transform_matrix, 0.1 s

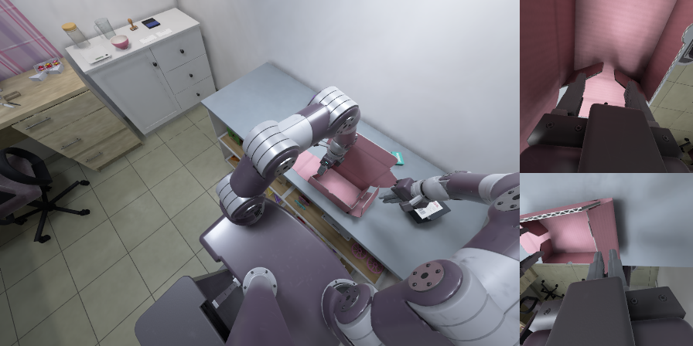R 474 -149 157, -1 25 -97, -1 -97 -25, 11. L 479 100 74, 2 -1 -100, -100 0 -2, 64. Base. Camera -15 43 794, 32 32 -89, 70 -71 0
right matrix: 1.000 -0.008 -0.008 0.474 -0.005 -0.968 0.251 -0.149 -0.010 -0.251 -0.968 0.157; gripper: 0.011
left matrix: 0.005 -1.000 0.017 0.479 -1.000 -0.005 -0.008 0.100 0.008 -0.017 -1.000 0.074; gripper: 0.064
base: 0.000 0.000 0.000

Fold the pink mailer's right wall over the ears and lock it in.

right matrix: 1.000 -0.008 -0.010 0.476 -0.004 -0.950 0.312 -0.175 -0.012 -0.312 -0.950 0.125; gripper: 0.007
left matrix: 0.005 -1.000 0.003 0.476 -1.000 -0.005 -0.006 0.100 0.006 -0.003 -1.000 0.064; gripper: 0.065
